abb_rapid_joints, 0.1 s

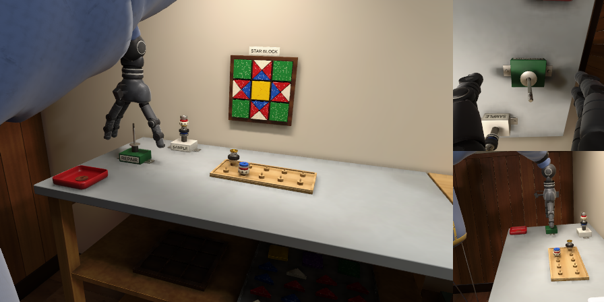R joints 117 -11 -106 90 -66 27 83, 622 332 76, -2 3 -100, -33 94 3, 152, tips 0 -92 177, 15 90 178, -15 91 178. Torso joints 464. Camera 105 -457 331, 74 60 -31, 64 -77 3
MoveAbsJ [117.2,-10.6,-106.2,89.9,-66.4,27.1,83.3], vmax, fine, tool0;
g_MoveTo 152.3;
Set_thumb [0.0,-91.7,176.6];
Set_index [15.2,90.0,178.0];
Set_middle [-15.2,90.7,177.9];
Set_torso [463.7];

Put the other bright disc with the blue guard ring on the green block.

MoveAbsJ [117.3,-10.5,-106.1,89.9,-66.5,27.3,83.3], vmax, fine, tool0;
g_MoveTo 136.8;
Set_thumb [0.0,-79.7,176.6];
Set_index [15.2,78.0,178.0];
Set_middle [-15.2,77.7,177.9];
